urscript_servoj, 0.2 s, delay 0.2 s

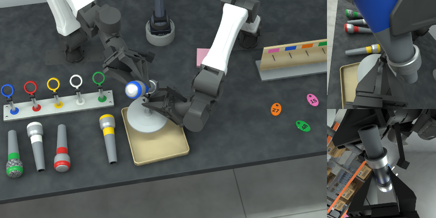R joints 36 -22 135 -14 108 43, 401 -76 244, 94 32 -14, -16 75 65, 32. L joints 29 34 80 50 32 112, 388 -72 155, -29 -81 -51, -95 30 7, 12. Camera 1283 -84 1438, -56 4 -83, 9 100 -2
servoj([0.6363, -0.3903, 2.3512, -0.2455, 1.8783, 0.7568]) # right
rq_move(146) # right
servoj([0.5069, 0.5997, 1.3982, 0.8806, 0.5605, 1.9600]) # left
rq_move(215) # left

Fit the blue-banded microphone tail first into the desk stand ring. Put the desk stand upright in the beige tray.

servoj([0.6934, -0.3947, 2.4056, -0.3070, 1.9501, 0.7626]) # right
rq_move(180) # right
rq_move(250) # left
